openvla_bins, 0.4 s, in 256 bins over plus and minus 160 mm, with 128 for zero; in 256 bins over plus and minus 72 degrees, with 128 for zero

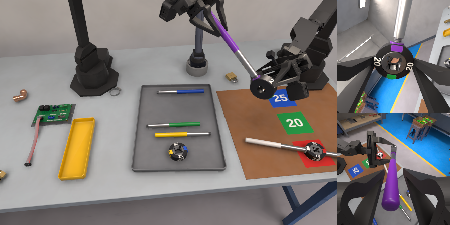R 122 -198 528, 59 79 16, -57 55 -61, 33. L 239 -62 548, -65 57 -50, -51 16 85, 59. Camera 647, -2 -66 -75

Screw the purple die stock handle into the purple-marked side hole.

128 128 128 128 128 128 22 128 128 128 128 128 128 191
